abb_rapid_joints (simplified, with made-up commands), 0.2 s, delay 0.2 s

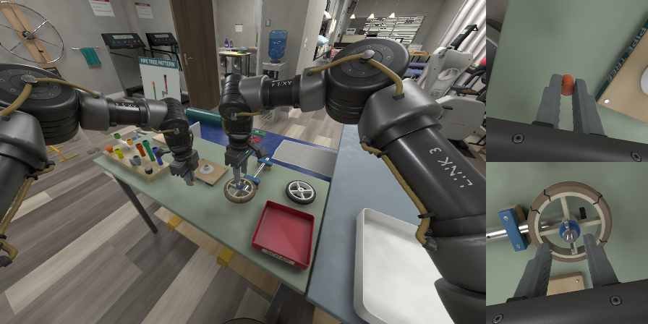R joints 116 -3 -115 77 -70 30 113, 558 -17 153, 0 -1 -100, -84 54 -1, 36. L joints 112 14 -127 82 -61 25 46, 601 182 85, 0 -1 -100, 93 -37 0, 14. Torso joints 665. Base. Head -3 39. Camera 135 -2 552, 78 -4 -63, -5 -100 0
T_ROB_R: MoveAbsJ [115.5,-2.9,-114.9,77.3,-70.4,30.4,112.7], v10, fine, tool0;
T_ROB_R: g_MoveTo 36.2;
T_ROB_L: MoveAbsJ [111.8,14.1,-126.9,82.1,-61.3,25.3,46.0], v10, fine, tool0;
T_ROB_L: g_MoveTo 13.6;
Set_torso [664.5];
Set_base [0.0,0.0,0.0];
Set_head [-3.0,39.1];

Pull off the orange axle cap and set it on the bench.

T_ROB_R: MoveAbsJ [111.5,-3.5,-115.2,77.4,-68.6,26.5,115.1], v100, fine, tool0;
T_ROB_L: MoveAbsJ [104.4,15.7,-126.3,79.9,-60.1,19.4,42.2], v150, fine, tool0;
T_ROB_L: g_MoveTo 0.4;
